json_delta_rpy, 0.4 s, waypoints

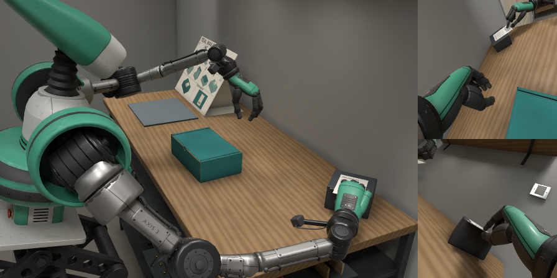R 731 -298 859, 71 51 -49, 40 30 87, 0, tips 15 38 125, 16 56 126, 6 43 74, -10 40 66, -22 39 60. L 647 98 958, 0 -1 -100, -71 70 0, 21, tips 15 -28 125, 21 -64 126, 4 -65 125, -13 -66 121, -27 -68 109. Base. Camera -34 -966 1452, 42 81 -42, 89 -45 1

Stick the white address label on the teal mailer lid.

{"right": {"position": {"x": 0.2, "y": 0.1, "z": -0.1}, "rotation": {"roll": -0.2, "pitch": 0.4, "yaw": -0.4}, "thumb": {"thumb_x": 2.9, "thumb_y": 27.6, "thumb_z": -12.7}, "index": {"index_x": 4.9, "index_y": -27.9, "index_z": -13.4}, "middle": {"middle_x": 0.0, "middle_y": 0.0, "middle_z": -3.0}, "ring": {"ring_x": 0.0, "ring_y": 0.0, "ring_z": -3.0}, "little": {"little_x": 1.0, "little_y": 0.0, "little_z": -3.0}}, "left": {"position": {"x": 0.1, "y": 0.0, "z": -0.1}, "thumb": {"thumb_x": 0.0, "thumb_y": -0.2, "thumb_z": 0.0}, "index": {"index_x": 0.0, "index_y": 0.1, "index_z": 0.0}, "middle": {"middle_x": 0.0, "middle_y": 0.2, "middle_z": -0.1}, "ring": {"ring_x": 0.0, "ring_y": 0.1, "ring_z": 0.0}, "little": {"little_x": 0.0, "little_y": 0.2, "little_z": 0.0}}, "base": {"forward": 0.4, "left": 1.1, "turn_left": -0.1}}
